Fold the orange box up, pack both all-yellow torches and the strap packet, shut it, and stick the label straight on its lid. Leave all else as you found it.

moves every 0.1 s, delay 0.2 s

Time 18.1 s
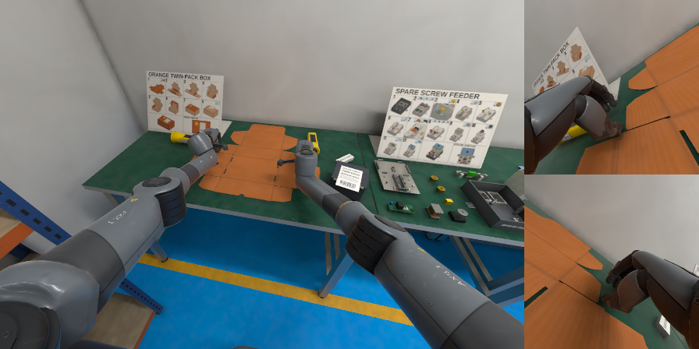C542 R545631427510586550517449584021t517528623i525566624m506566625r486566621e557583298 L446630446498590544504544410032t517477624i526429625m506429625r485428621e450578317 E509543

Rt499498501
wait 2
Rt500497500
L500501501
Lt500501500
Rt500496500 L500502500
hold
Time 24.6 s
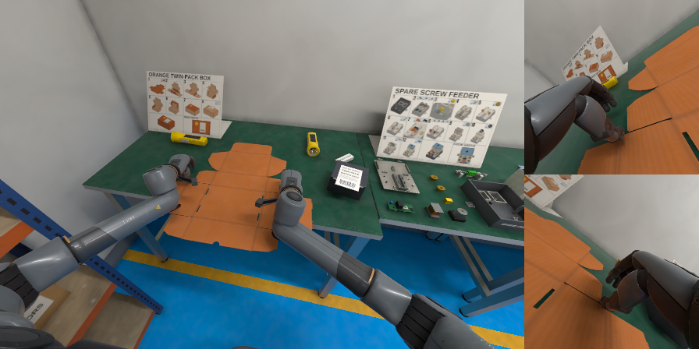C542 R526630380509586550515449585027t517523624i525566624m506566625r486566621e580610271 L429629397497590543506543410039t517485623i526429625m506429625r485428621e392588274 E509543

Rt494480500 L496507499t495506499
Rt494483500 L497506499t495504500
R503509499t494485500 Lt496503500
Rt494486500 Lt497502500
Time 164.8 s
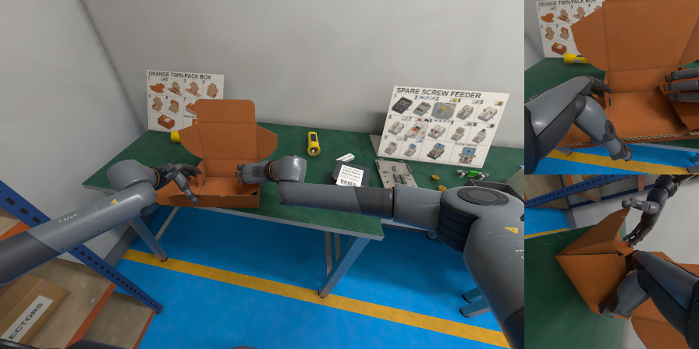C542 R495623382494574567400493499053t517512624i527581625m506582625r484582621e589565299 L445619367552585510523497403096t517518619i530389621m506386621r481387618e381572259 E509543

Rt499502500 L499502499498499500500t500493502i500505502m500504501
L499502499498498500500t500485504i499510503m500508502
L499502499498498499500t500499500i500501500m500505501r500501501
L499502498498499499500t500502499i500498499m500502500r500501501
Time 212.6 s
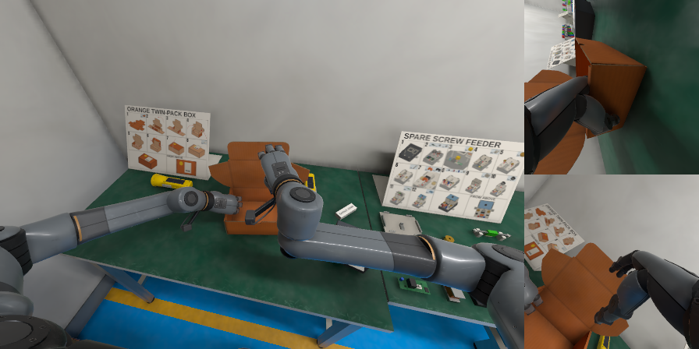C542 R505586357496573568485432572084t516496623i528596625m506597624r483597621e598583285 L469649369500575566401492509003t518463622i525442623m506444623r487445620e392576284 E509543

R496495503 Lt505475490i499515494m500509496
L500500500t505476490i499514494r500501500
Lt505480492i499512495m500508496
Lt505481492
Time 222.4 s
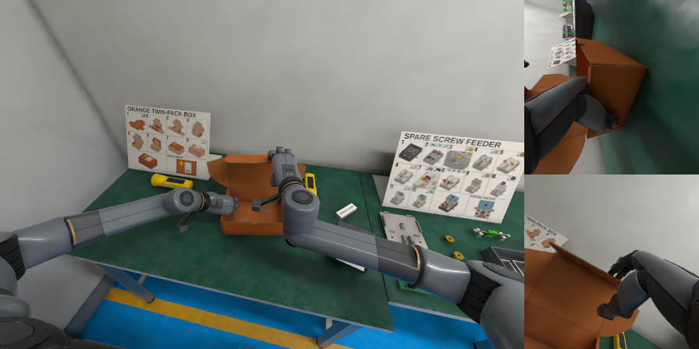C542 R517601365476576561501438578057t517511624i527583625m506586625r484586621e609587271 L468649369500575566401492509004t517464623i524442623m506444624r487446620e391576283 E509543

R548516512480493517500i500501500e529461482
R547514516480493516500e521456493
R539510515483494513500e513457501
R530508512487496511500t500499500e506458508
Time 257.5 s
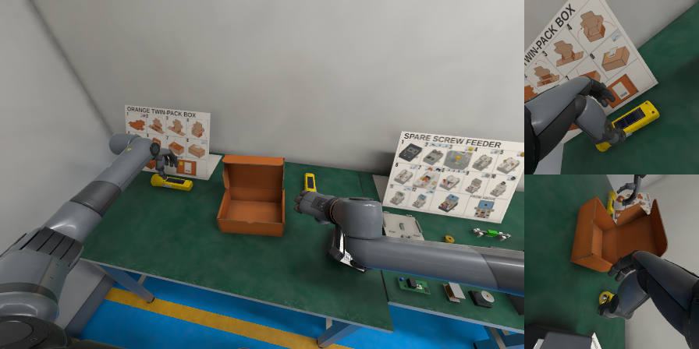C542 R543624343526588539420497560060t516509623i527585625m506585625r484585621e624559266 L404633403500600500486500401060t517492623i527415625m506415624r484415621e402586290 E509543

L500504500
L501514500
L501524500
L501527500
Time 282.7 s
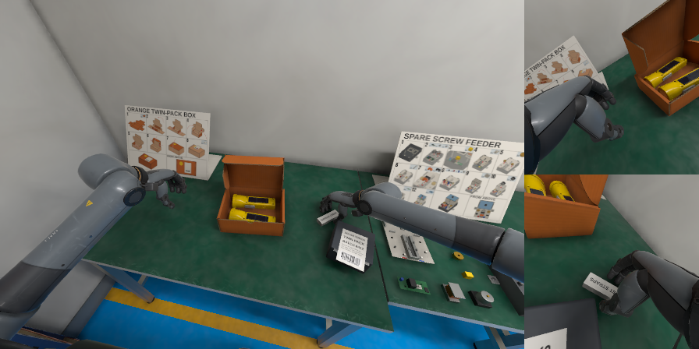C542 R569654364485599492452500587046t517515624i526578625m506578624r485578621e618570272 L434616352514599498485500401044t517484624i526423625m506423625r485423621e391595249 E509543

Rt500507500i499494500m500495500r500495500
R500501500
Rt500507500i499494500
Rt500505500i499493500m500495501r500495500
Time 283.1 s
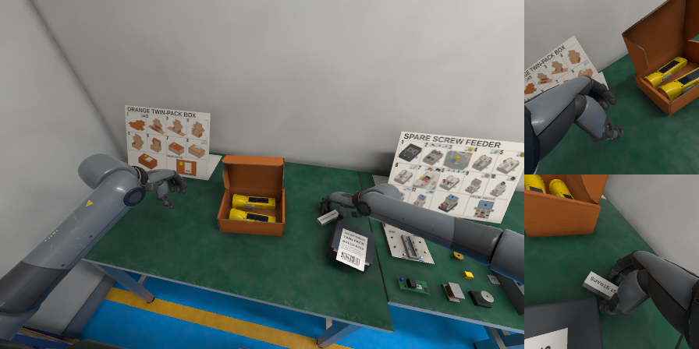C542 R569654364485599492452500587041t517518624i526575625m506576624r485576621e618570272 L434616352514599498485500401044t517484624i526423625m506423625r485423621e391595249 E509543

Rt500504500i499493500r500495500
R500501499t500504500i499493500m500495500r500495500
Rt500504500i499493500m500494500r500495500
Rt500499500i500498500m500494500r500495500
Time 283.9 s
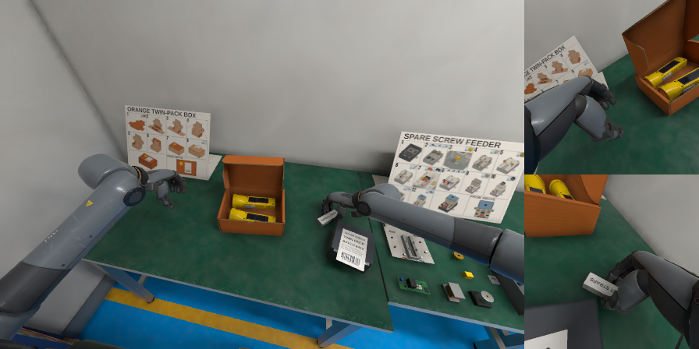C542 R569654364485599492452500587026t516523624i525565625m506565625r486566621e618570272 L434616352514599498485500401044t517484624i526423625m506423625r485423621e391595249 E509543

R501501499t501511498i499494499m500499499r500499500
Rt501510498
Rr500499500
hold
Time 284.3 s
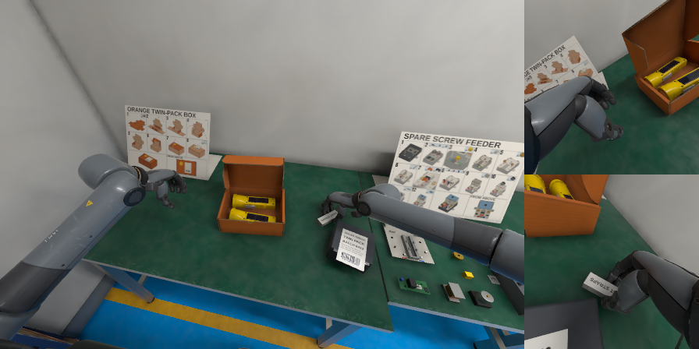C542 R569654364485599492451500587024t517524624i525564625m506565625r486566621e618570272 L434616352514599498485500401044t517484624i526423625m506423625r485423621e391595249 E509543

hold
R500495500
R500488500
R500479501
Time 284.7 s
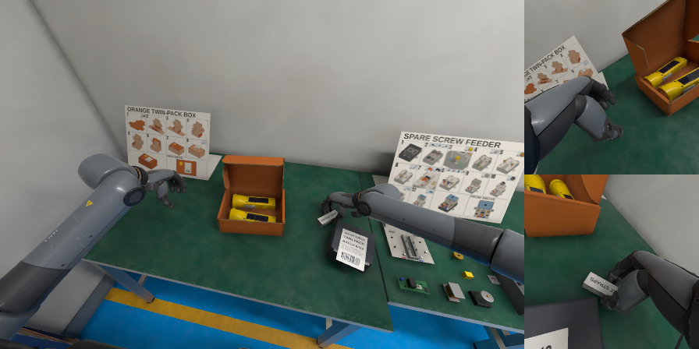C542 R569653364485599492452500587024t517525624i525565625m506565625r486566621e618570272 L434616352514599498485500401044t517484624i526423625m506423625r485423621e391595249 E509543

R500473500
R499464499
R496459498500501500500
R489462493500503501500
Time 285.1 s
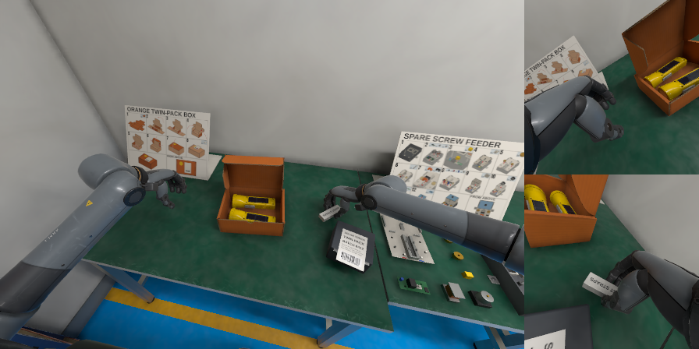C542 R569642364485599492452500588024t517525624i525565625m506565625r486566621e621564270 L434616352514599498485500401044t517484624i526423625m506423625r485423621e391595249 E509543

R480470487501506501500
R469479481502509501500
R460488475502511501500
R454492472502512501500
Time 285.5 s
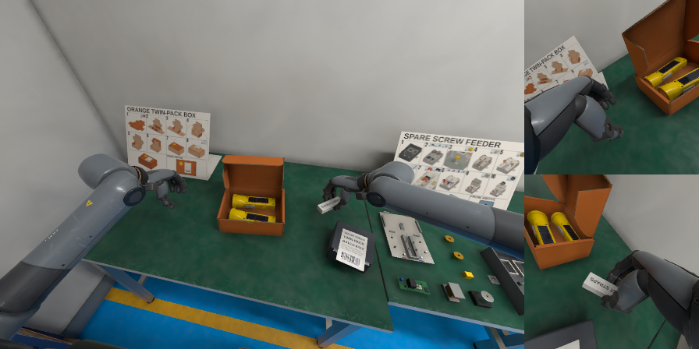C542 R560628358484599495459498591024t517525624i525565625m506565625r486566621e624559265 L434616352514599498485500401044t517484624i526423625m506423625r485423621e391595249 E509543

R452493474502513502500
R452494482502513502500e489526510
R451497491501513501500e481528521
R449502502499512500500e471529532
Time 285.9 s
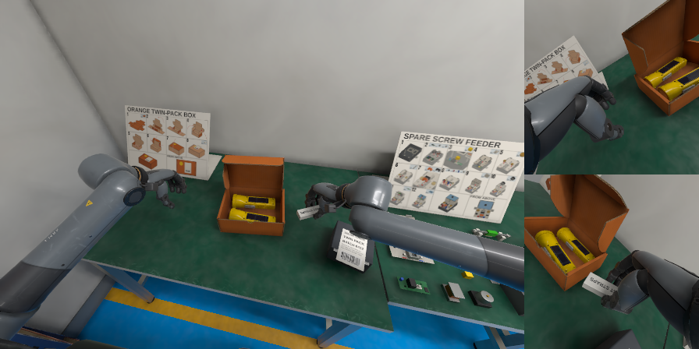C542 R537625348482598502480494598024t517525624i525565625m506565625r486566621e622568265 L434615352514599498485500401044t517484624i526423625m506423625r485423621e391595249 E509543

R448505511498511500500e462527538
R448506516497511500500e455523539
R450507517497510500500t500507498i500494498e452518536
R457511515498509500500e456514528
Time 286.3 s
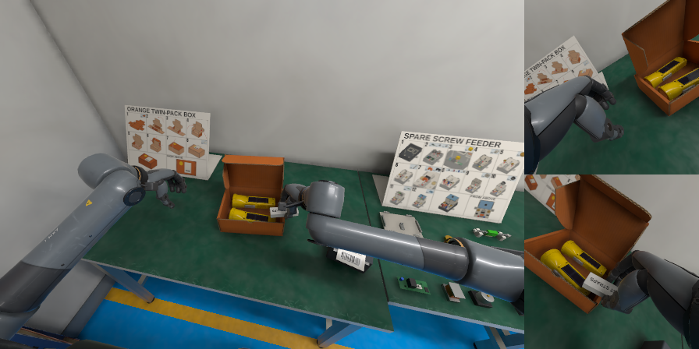C542 R517627351482598502495498600024t517525624i525565625m506565625r486566621e606580280 L434616352514599498485500401044t517484624i526423625m506423625r485423621e391595249 E509543

R466516512499507500500
R480521509499504500500
R493525505
R499523503
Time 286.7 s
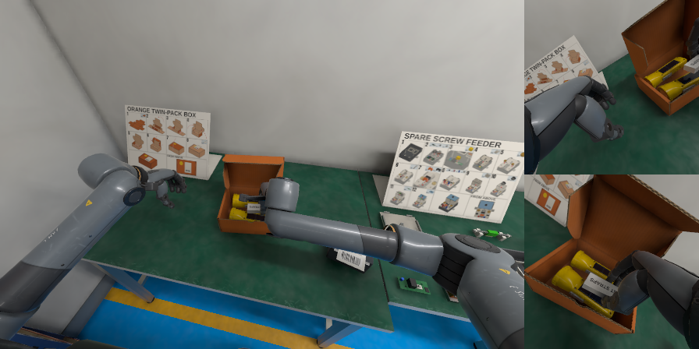C542 R502635357483598500506501600024t516524623i525564625m506565625r486565621e590586289 L434615352514599498485500401044t517484624i526423625m506423625r485423621e391595249 E509543

R500518501
R500513500
R500509500
R500505500
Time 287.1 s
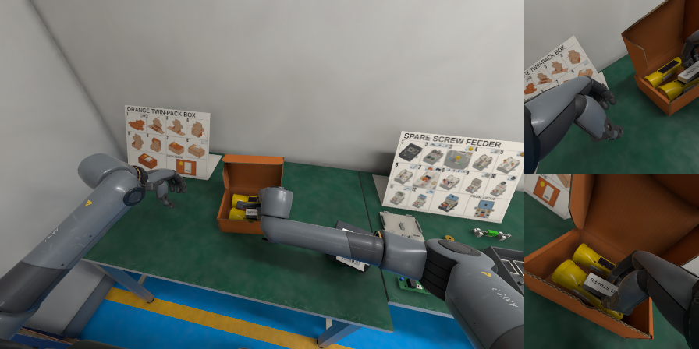C542 R502643357482598500506501600024t516524623i525564625m506565625r486565621e588589288 L434615352514599498485500401044t517484624i526423625m506423625r485423621e391595249 E509543

hold
hold
hold
R500501500
R500502500t501506499i500496499
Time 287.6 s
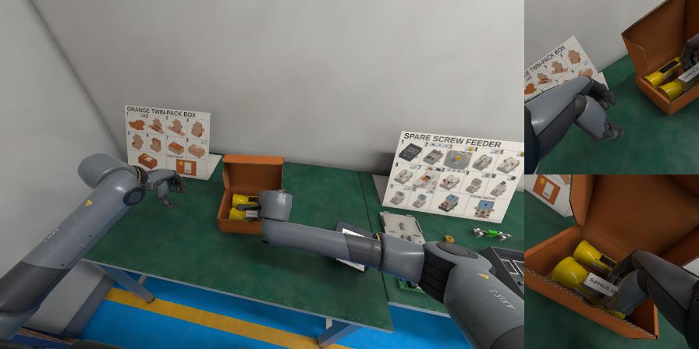C542 R502644357482598501506500600024t516524623i525564625m506565625r486565621e588590288 L434615352514599498485500401044t517484624i526423625m506423625r485423621e391595249 E509543

Rt500502500i500499500m500499500
Rt500499500i500501500m500501500r500501500
R500500500t500499500i500502500m500502500r500502500
Rt500498500i500502500m500503500r500503500
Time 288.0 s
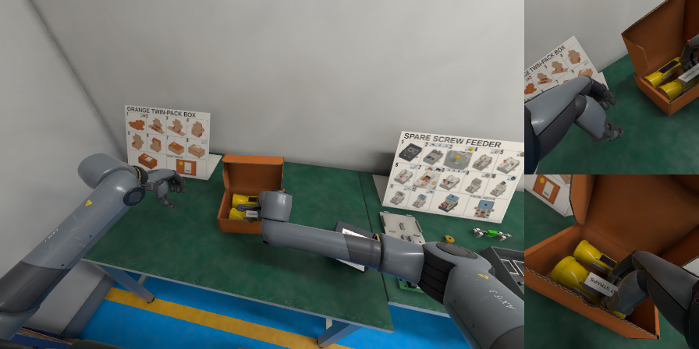C542 R502644357482598501506500600026t516523624i525564625m506565625r486566621e587590287 L434615352514599498485500401044t517484624i526423625m506423625r485423621e391595249 E509543

Rt500498500i500503500m500503500r500503500
Rt500495500i501507500m500507500r499507500
Rt501497500i501507500
Rt501500500
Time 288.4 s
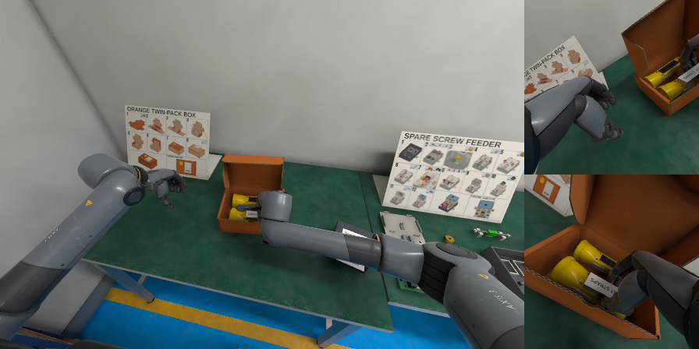C542 R502644358482598501506501600035t516519624i526570625m506571625r485572621e588590287 L434615352514599498485500401044t517484624i526423625m506423625r485423621e391595249 E509543

Rr500501500
R500498499 L501497500
R500487499e503492504 L506484501502500500500
R501475498501500499500 L511471503504500500500
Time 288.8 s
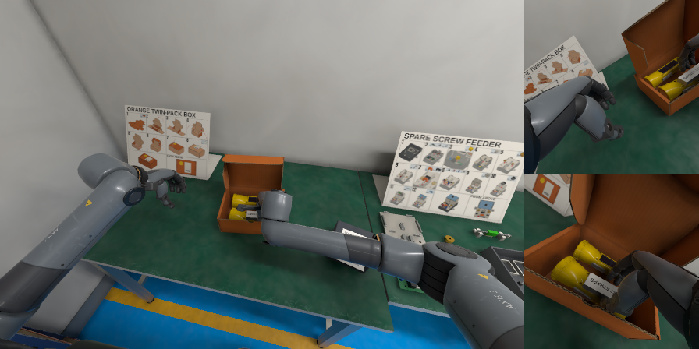C542 R502644357482598501506501600037t517520624i526573625m506574625r485574621e588590287 L434615352514599498485500401044t517484624i526423625m506423625r485423621e391595249 E509543

R502466489504498496500 L514464504504500499500
R504463480507496493500 L515463505504499499500
R517469475506494494500e525486493 L517466506
R532480477503495498500t500497500i500502500m500502500r500502500e538486482 L520471508500499501500
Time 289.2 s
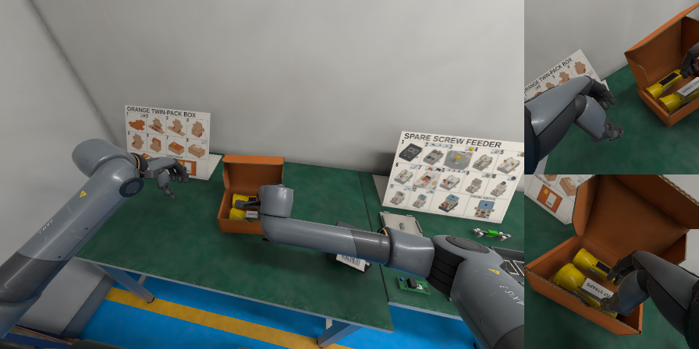C542 R503630353487599506503494600037t517520624i526573625m506574625r485574621e591585289 L440601354515599504485506401044t517484624i526423625m506423625r485423621e390593255 E509543

R546491490498499505500t500492500i501508500m500508500r499508500e543489472 L526478511496499503500
R550501506493505510500t500491500i501509500m500509500r499509500e538491470 L531485514493499504500
R538512522491512512500t500493500e518498483 L534490517490498505500
R521520530492516511500 L535493518488498505500
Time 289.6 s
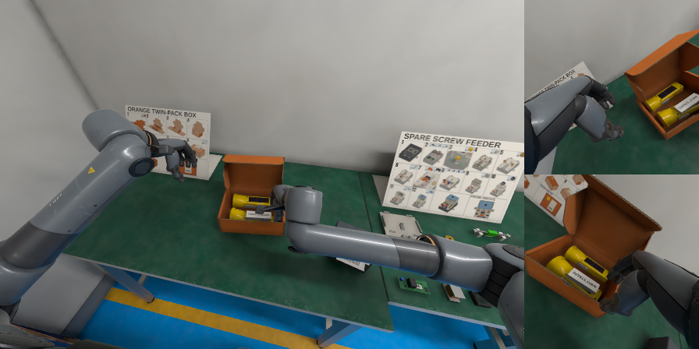C542 R522626350480598503505498600052t517513624i527581625m506581625r484581621e608580279 L452590360510599497487499401044t517484624i526423625m506423625r485423621e391586273 E509543

R507521522495512507500 L535494519488498505500
R500518511498507502500 L536493519488498505500
R499515503499503500500 L538492517489498506500
R501512500 L536492515490498506500e533476538
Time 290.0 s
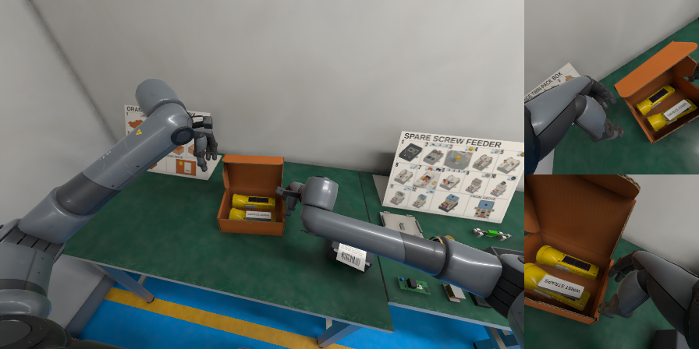C542 R525634358472596501520505598055t517511624i527582625m506583625r484583621e606584278 L468588367503598478492478403044t517484624i526423625m506423625r485423621e403578296 E509543

R501512498 L522496510494499504500e518480522
Ri500502500 L506499505498500501500
hold
hold
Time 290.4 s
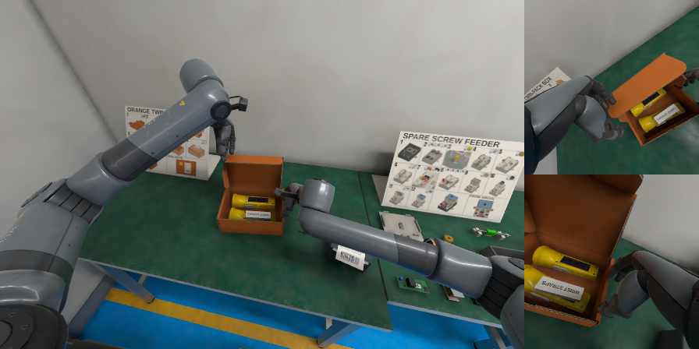C542 R524634359471596502520504598055t517511624i527582624m506583625r484583621e605585279 L475586371498595470494470405044t517484624i526423625m506423625r485423621e411571308 E509543

Ri500502501
hold
Ri500502501 L501501503
Ri500503501 L501501504
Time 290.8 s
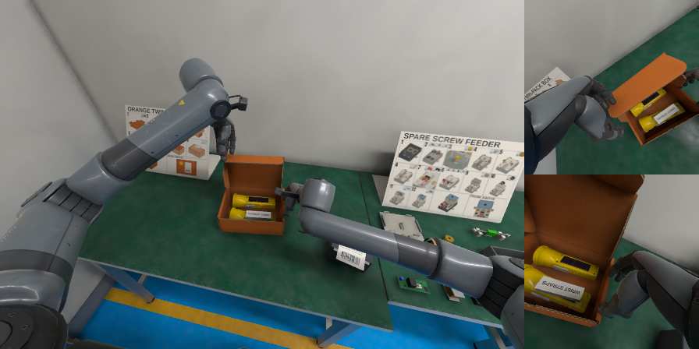C542 R524634359471596502520504598055t517511623i527582625m506583625r484583621e605584279 L475586371498596471494471405044t517484624i526423625m506423625r485423621e411571307 E509543

hold
hold
Rt499500500i500504500
hold
L509502509
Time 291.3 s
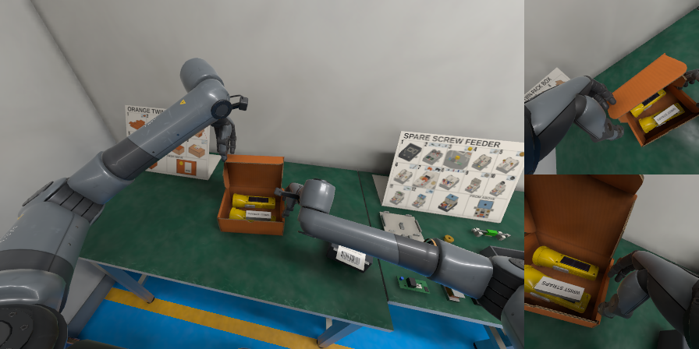C542 R524634359471596502520504598055t517511623i527582625m506583625r484583621e606585279 L475586371498596471494471405044t517484624i526423625m506423625r485423621e412571308 E509543

L528502524499499500500
Rt498499500i500504500 L541504533
L541508532
L530515522
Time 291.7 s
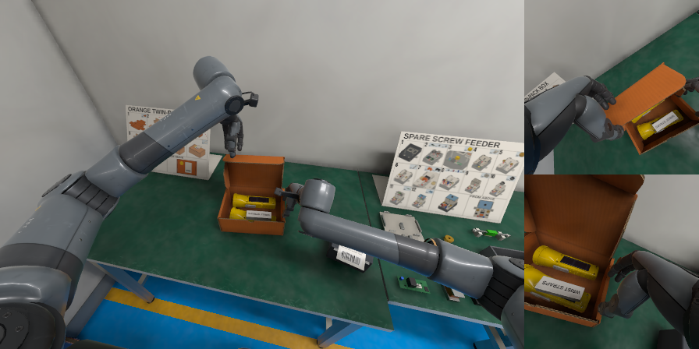C542 R525634359471596502520504598055t517511623i527582625m506583625r484583621e606585279 L485586379499595470495470405044t517484624i526423625m506423625r485423621e423569314 E509543

L514524509
L503528498501499499500
Ri500505501 L500524491503499499500
L499519486505500500500
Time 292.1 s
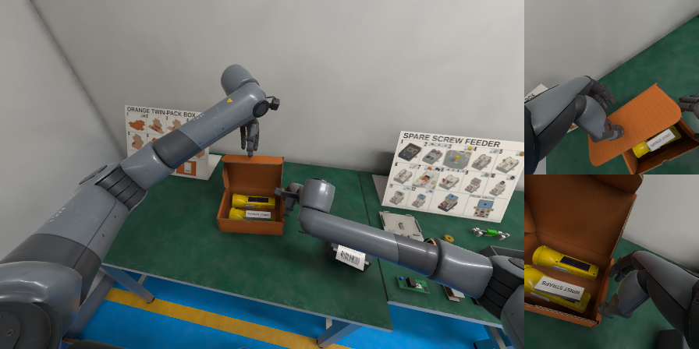C542 R524634359471596502520504598055t517511623i527582624m506583625r484583621e605585279 L493595384499595470495470405044t517484624i526423625m506423625r485423621e429571316 E509543

Rt498499501 L499516483506500500500
L498514482508500499500
Rt499498500 L498513481510500499500t501499500
Rt499498500i501505500 L498514480512500499500
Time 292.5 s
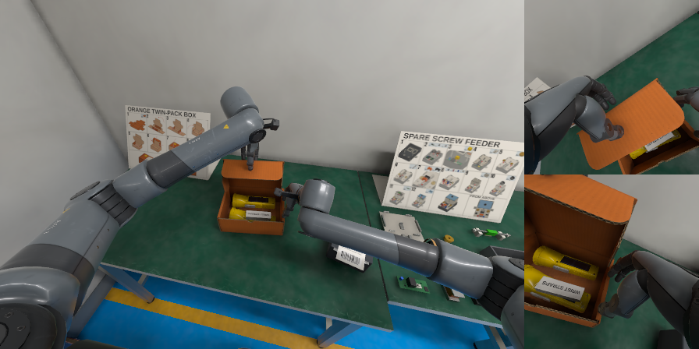C542 R524634359471596502520504598055t516511624i527582625m506583625r484583621e605585279 L492601376499598480495480402045t516484624i526423625m506423625r485423621e421578311 E509543

L498514480513500499500e478511481
Rt499498500i501506500 L499515480514500499500e479510480
L499517480515500499500
L499519481516500499500
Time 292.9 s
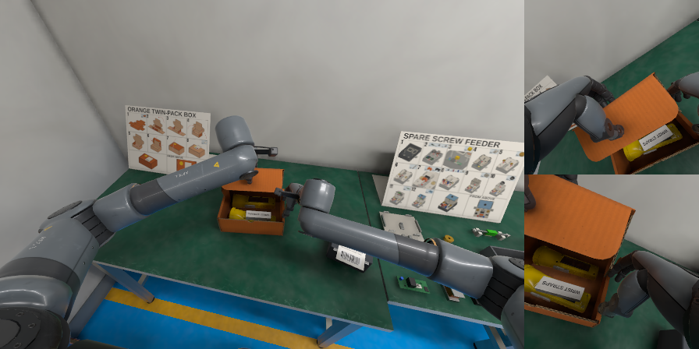C542 R524634359471596502520504598055t516511624i527582625m506583625r484583621e606585279 L492607367501600500495500400044t517483624i526423625m506423625r485423621e412583302 E509543

L499519482517499499500
L499521483518499499500
L499522484519500499500
Ri501506500 L499519488516500499500t500499500i500501500m500501500
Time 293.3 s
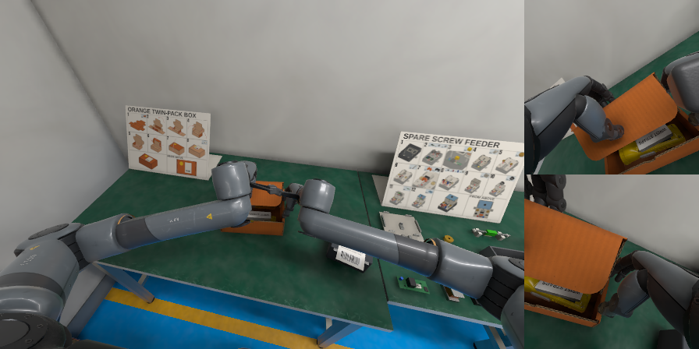C542 R524634359471596502520504598055t516511624i527582625m506583625r484583621e606585279 L492614359502596527496527404045t517484624i526423625m506422625r485423621e406590292 E509543

Rt500497499 L500511495508500500500
L500505501
L500503503
Rt500498500
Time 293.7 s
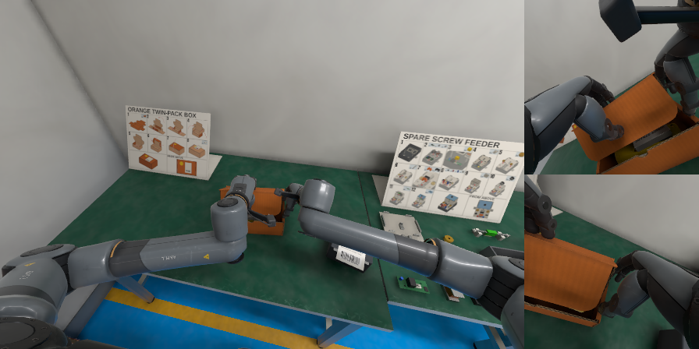C542 R524634359471596502520504598056t516510623i527583625m506583625r484583621e606585279 L492618355502591541496541409045t517484624i526422625m506422625r485423621e404593286 E509543

L500505502504500499500t501493499i500504499m500502499r500505500
Ri501506500 L500511500512500499500e496504492
L500515497516501499500m500502500r500505500
L500517496516501499500i500503500m500502500r500501500
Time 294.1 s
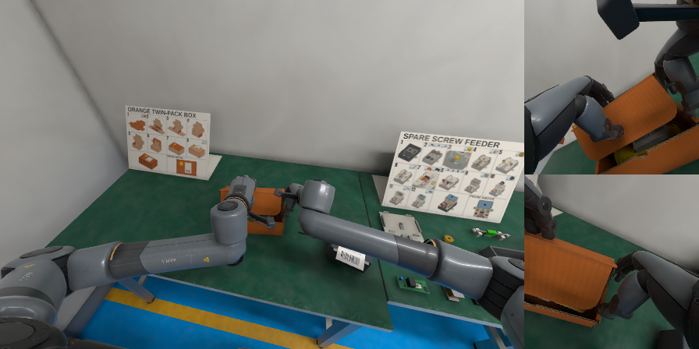C542 R524634359471596502520504598057t517509623i527583625m506583625r484583621e606585279 L492619355503588548496548413042t517482623i526424624m506423624r485425621e403593285 E509543

Rt500499501 L500517496514500499500t500497500i500501500m500501500
L500517496512500499500t500501500i500499500m500499500r500499500
L500517496509500499500i500499500m500499500
Rt500499500 L500516497507500499500
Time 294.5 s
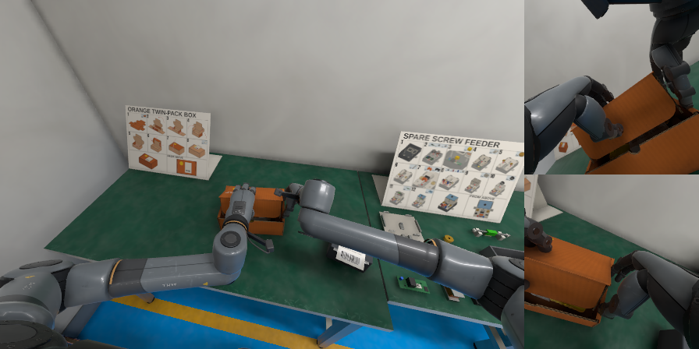C542 R524634359471596502520504598057t517510624i527583625m506583625r484583621e606585279 L492625353504575566496566425040t517481623i526425624m506424624r485425621e402597280 E509543

L500513498505500500500i500501500r500501500
L501508500t500499500
L501504502
hold
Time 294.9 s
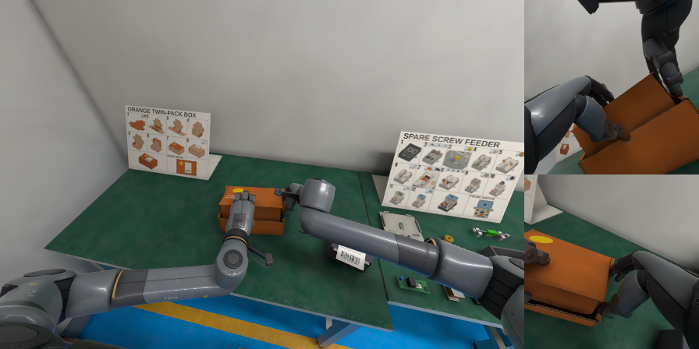C542 R524634359471596502520504598057t517510624i527583625m506583625r484583621e606585279 L492629351504569572496572431042t516482623i526424624m506423624r485425621e403599278 E509543

Lt501498500
R501508500498499499500t501500500 L500502501495500500500t501504500i500495500m500495500r500495500
R503502502498498499500 L499503499485499500500t501507500i501492500m500494500r499492500e498496502
R507496503499497499500 L499505496478499501500i501494500m500496500r499491499
R511491502501497498500t499500500 L500506494477499502500t500508500i501492500m500494500r499489499
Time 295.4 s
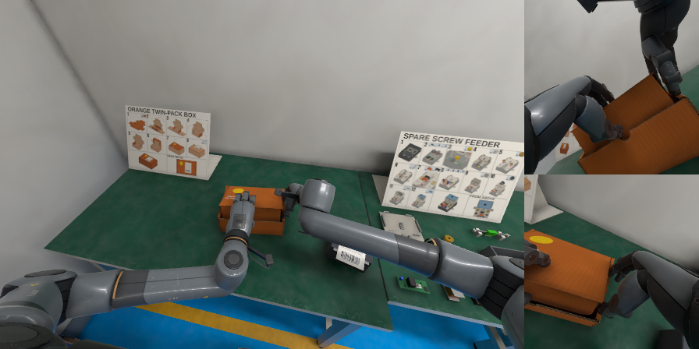C542 R525634359472596501519505598058t517510624i527585625m506583625r484583621e606584279 L492630350504576564497565424050t517485623i527420624m506419624r485421621e403599277 E509543

R513488498502497498500i500497500 L500507492479499502500t500505500i501493500m500494500r499494499
R514489496502497497500i500495500 L500508491482499501500i500497500r500498500e502497506
R514490497503497497500 L500508492485500501500t500502500m500497500e501497506
R515491498503497497500i500497500 L500508494487500501500
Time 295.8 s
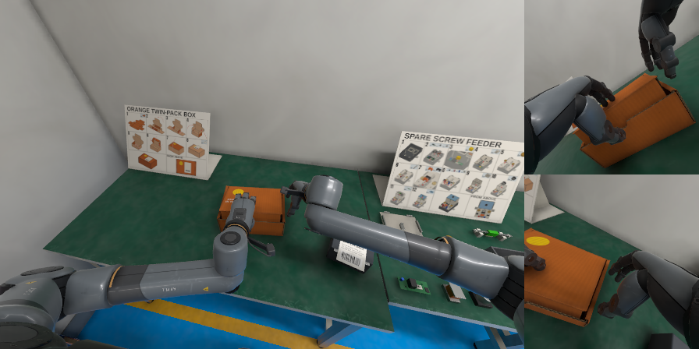C542 R530630358474597501515503599058t517510624i527587625m506583625r484583621e610580276 L491633346502592540497540409064t517492623i527412624m506411624r484412620e403598279 E509543

R515492497502497498500t500501500 L500507496489500500500m500501500
R515491497502497498500e512487492 L500505496490500500500m500503500
R515491497503497497500 L499504495491500501500
R514491497503497497500 L499504495491500501500m500504501
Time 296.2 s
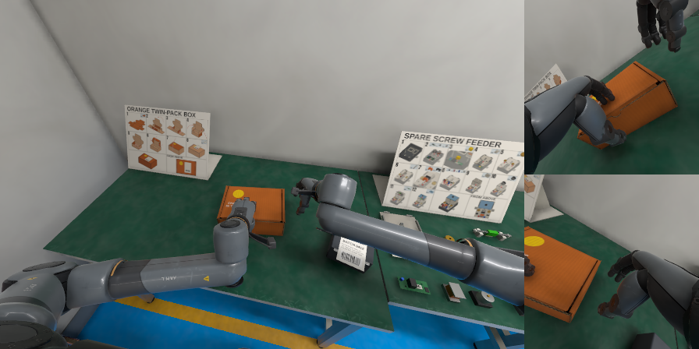C542 R537626357478597505510497599056t517510624i527583625m506583625r484583621e615576272 L491636342501598521497521402066t517494623i527413624m506409624r484413621e404597280 E509543

R515491497503497497500 L500504496492500500500m500504501
R515491497503497498500
R512493498502497498500 Lm500507500
Lm500509500
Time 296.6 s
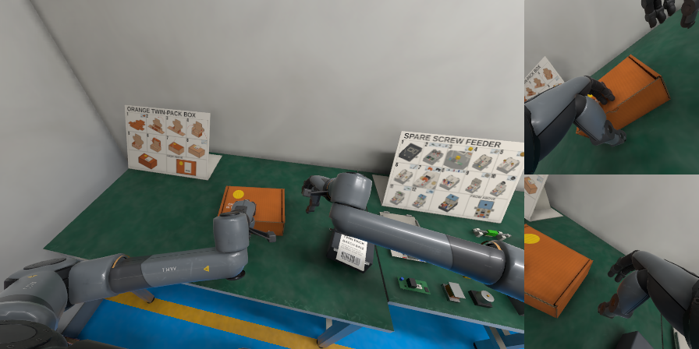C542 R543622356481598508505493600056t517511624i527583625m506583625r484583621e620572268 L491636341501599512497512401067t517494623i527413624m506407625r484413621e404597281 E509543

Lm500510500
Lm500510500
Lm500511500
L500503498m500512500
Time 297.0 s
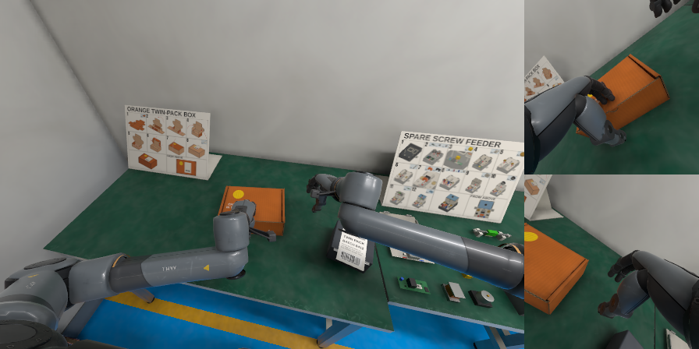C542 R545620356483598509503491600056t517511624i527583625m506583625r484583621e621571267 L491636341501599512497512401067t517494623i527413624m506408624r484413621e404597281 E509543

L500497498
L496491500498501500500t500494500i499506500m500505500r500505500
L490485505499503499500m500504500
L481483511499506498500t500494500i499506500m500504500r500505500e478476497
